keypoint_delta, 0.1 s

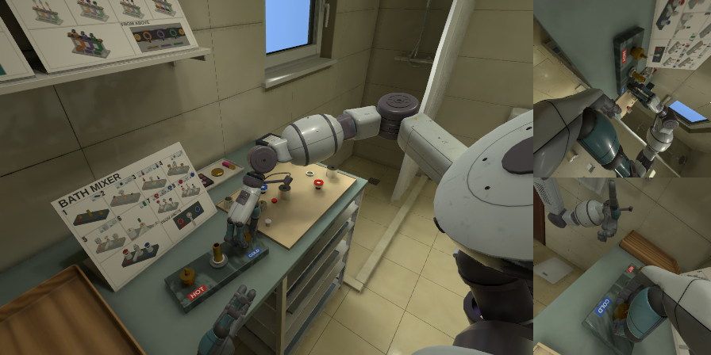R -72 634 605, 2 100 0, -62 1 -79, 29, tips 22 35 153, 34 81 155, 9 87 154. L -58 532 334, 51 -52 68, 4 -78 -63, 119, tips 21 14 152, 30 -130 154, 6 -130 154. Base. Camera 1504, -1 56 83, 100 1 0

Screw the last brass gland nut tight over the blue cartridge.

R500500502494501480499500518t500513497i498491498m500493498 L499501500t500500500
